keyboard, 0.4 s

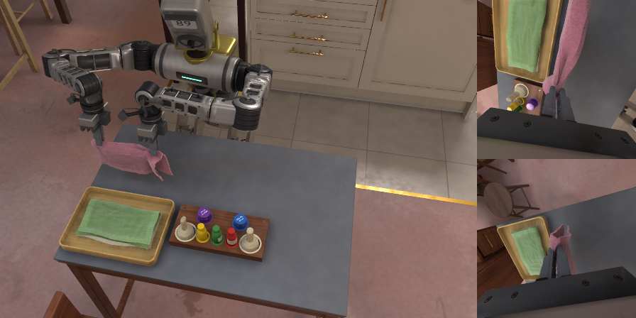R -483 1099 986, -5 98 -20, 23 21 95, 4. L -298 1101 941, -5 98 -20, 23 20 95, 5. Base. Camera 1300, -2 77 63, 100 3 0

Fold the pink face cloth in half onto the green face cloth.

R> a8 r9 s42 k7 q1 j1 L> a6 r9 s39 k7 q1 j2 x1
